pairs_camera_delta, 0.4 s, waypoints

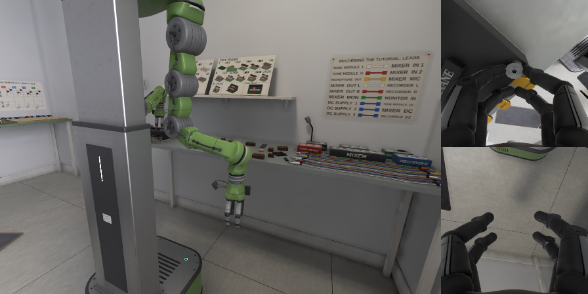R 54 268 774, -2 97 24, 23 -23 94, 60, tips 18 -38 147, 18 38 147, -18 38 147, -18 -38 147. L -434 -124 1446, -9 97 22, 23 24 -94, 20, tips 18 18 146, 18 -19 147, -18 -7 143, -18 8 143. Base. Camera 1107, 2 -97 -24

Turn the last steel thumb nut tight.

R: position x=+0 y=+0 z=+0 rotation rx=-0.4 ry=+0.0 rz=-0.2 grip=+1 thumb thumb_x=+0 thumb_y=+0 thumb_z=+0 index index_x=+0 index_y=+0 index_z=+0 middle middle_x=+0 middle_y=+0 middle_z=+0 ring ring_x=+0 ring_y=+0 ring_z=+0 | L: position x=+3 y=-4 z=+15 rotation rx=-1.2 ry=+49.7 rz=+11.9 grip=-14 thumb thumb_x=+0 thumb_y=-4 thumb_z=-2 index index_x=+0 index_y=+9 index_z=-3 middle middle_x=+0 middle_y=-4 middle_z=+1 ring ring_x=+0 ring_y=+3 ring_z=+2 | base forward=+0 left=+0 turn_left=+0.0
